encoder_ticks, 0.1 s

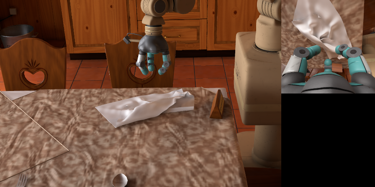R joints -35 33 124 7 81 172, 516 370 909, 6 19 -98, -74 -65 -17, 42, tips 0 -32 120, 27 16 119, -27 16 120. Torso joints 12. Camera 424 1849 1603, 8 -88 -47, -100 -7 -5
1653,2425,3464,2130,2971,4010,42,0,-32,120,27,16,119,-27,16,120,12

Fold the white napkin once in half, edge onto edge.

1652,2433,3462,2126,2974,3916,42,0,-32,120,27,16,119,-27,15,120,12
